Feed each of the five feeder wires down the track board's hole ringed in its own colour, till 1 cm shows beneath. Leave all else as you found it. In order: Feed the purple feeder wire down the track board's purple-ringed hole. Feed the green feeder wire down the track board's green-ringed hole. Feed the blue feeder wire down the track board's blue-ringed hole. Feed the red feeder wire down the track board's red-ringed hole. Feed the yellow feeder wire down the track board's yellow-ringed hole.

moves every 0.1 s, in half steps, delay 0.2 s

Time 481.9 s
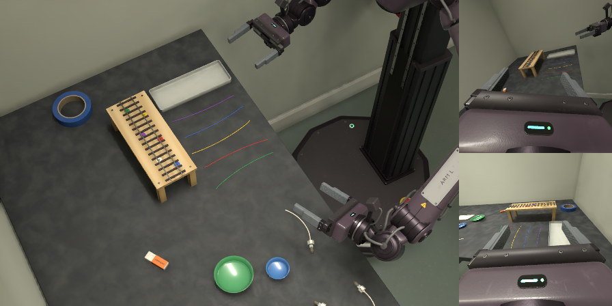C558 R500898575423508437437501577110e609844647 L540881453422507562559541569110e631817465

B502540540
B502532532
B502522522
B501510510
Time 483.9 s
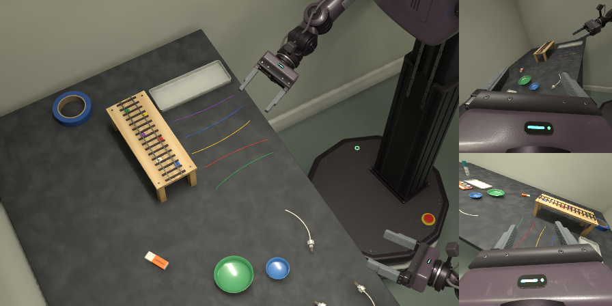C558 R504902542437527428423465554073e605846629 L573881423413507549547541578110e664817448

R460520524558476519460
R462518523555472518460e431506536
R465520524554470516472e426502536
R467522525554468516500e423502530
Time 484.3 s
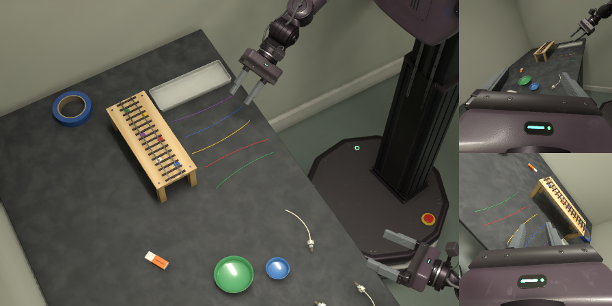C558 R495906547443549434425437519034e594848635 L573881423413507549547541578110e664817448

R471522523552464515500e421500525
R472520520550462512500e418496519
R476518518549460510500
R476520520548458508500
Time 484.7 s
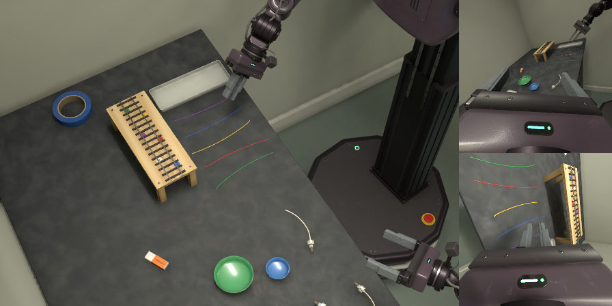C558 R487911552452568445434430472013e577848643 L573881423413507549547541578110e664817448

R480520518546456507500
R482520518545452505500
R484520517543450502500
R486518518539450499500
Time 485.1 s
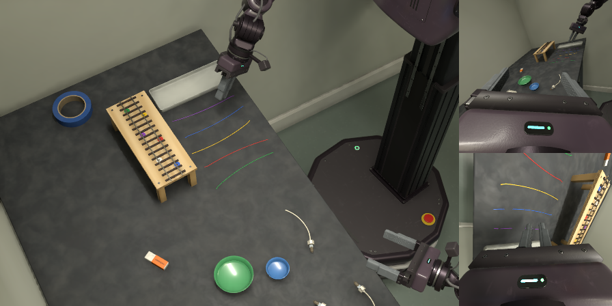C558 R482916555463583458455445430013e559846645 L573881423413507549547541578110e664817448

R490518516539448497500
R492518515538446495500
R494518514534446492500
R496518511531446492500
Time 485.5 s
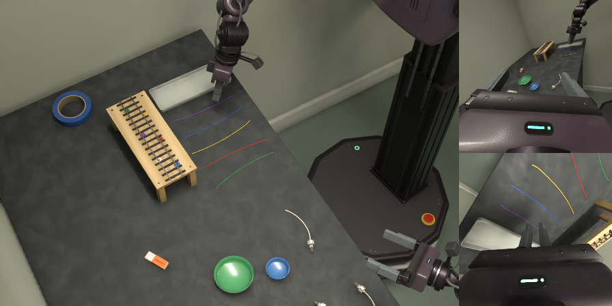C558 R479920559477594474489471405013e543844640 L573881423413507549547541578110e664817448

R500516509528450489500
R502514508523454489500
R502512508519460489500
R502510508515468490500
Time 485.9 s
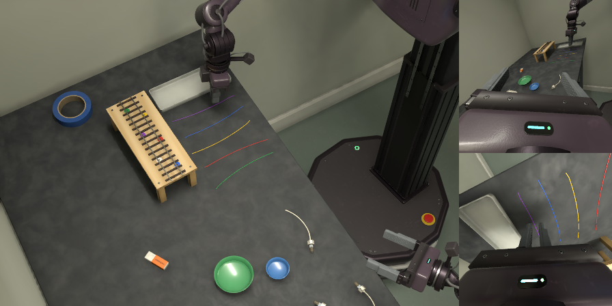C558 R478924561491599490526492404013e531843629 L573881423413507549547541578110e664817448

R503506505510476493500
R504504503506484495500
R504502503503492496500
R501500502502498499500
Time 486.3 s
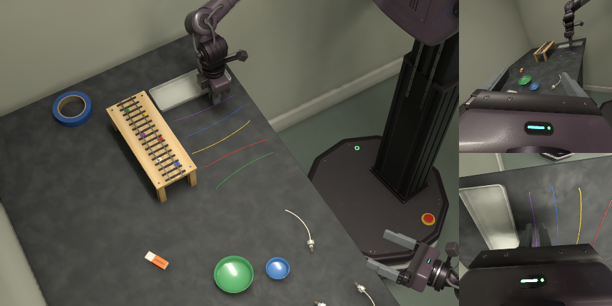C558 R479926562499600499547500412013e525842622 L573881423413507549547541578110e664817448

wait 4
R502498504
hold
hold
R502500504
